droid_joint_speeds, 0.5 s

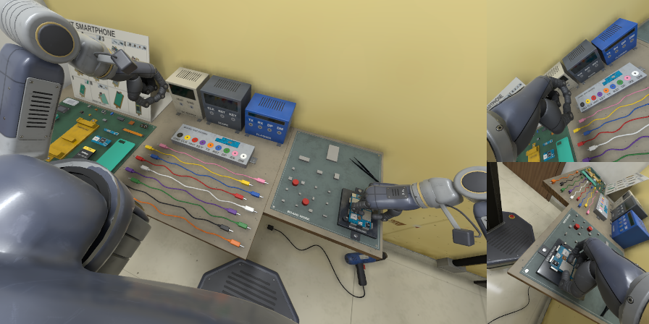R joints 68 59 -83 92 95 -87 -71, 402 -226 21, -5 -1 -100, -5 100 -1, 9, tips 18 29 107, 18 62 108, 6 45 64, -10 42 58, -22 42 52. L joints 88 73 -49 113 77 -98 13, 390 393 236, 0 0 -100, -100 0 0, 0, tips 17 -42 103, 23 -51 105, 7 -44 66, -10 -42 59, -22 -40 53. Torso joints 519. Base. Camera 98 27 566, 52 21 -83, 37 -93 0

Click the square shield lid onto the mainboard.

[0.00, 0.00, 0.00, 0.00, 0.00, 0.00, 0.00, 0.89, 0.000, -0.006, 0.005, -0.003, 0.013, 0.005, 0.000, 0.000, 0.000, 0.000, 0.000, 0.000, 0.000, 0.000, 0.000, 0.00, 0.00, 0.00, 0.00, 0.00, 0.00, 0.00, 1.00, -0.004, 0.023, 0.017, -0.004, -0.020, 0.017, 0.000, -0.002, -0.013, 0.000, -0.004, -0.010, -0.001, -0.004, -0.008, 0.000, 0.000, 0.000, 0.000]
